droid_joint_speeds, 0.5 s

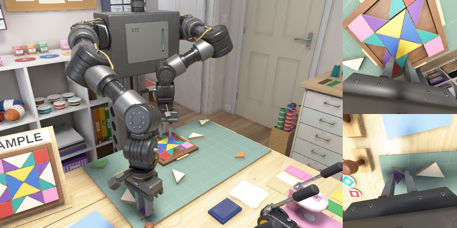R joints 88 22 -127 52 -58 20 23, 649 -337 30, 0 0 -100, -97 -24 0, 26. L joints 91 -15 -117 106 -63 -7 -12, 338 -51 42, 0 0 -100, -66 -75 0, 30. Torso joints 758. Base. Camera 1165 -604 604, -74 52 -42, 58 82 0

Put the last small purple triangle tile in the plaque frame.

[0.19, 0.13, 0.06, 0.48, -0.07, -0.14, -0.09, 0.82, 0.07, 0.09, 0.04, 0.18, -0.02, -0.01, 0.00, 0.56, 0.000, 0.000, 0.000, 0.000]
